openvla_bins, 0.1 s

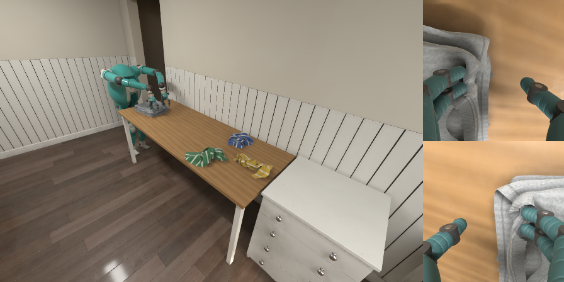R -645 -363 2018, 15 90 40, -83 -10 54, 69, tips 0 -44 146, 12 43 147, -12 43 146. L -547 -441 2153, 15 90 40, 84 10 -54, 70, tips 0 44 146, 12 -43 147, -12 -43 147. Base. Camera 1666, 5 -85 -52

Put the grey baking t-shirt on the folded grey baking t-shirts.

132 128 126 125 128 127 141 128 128 128 128 128 128 128 128 128 132 130 125 127 129 126 142 128 128 128 128 128 128 128 128 128 128 128 128
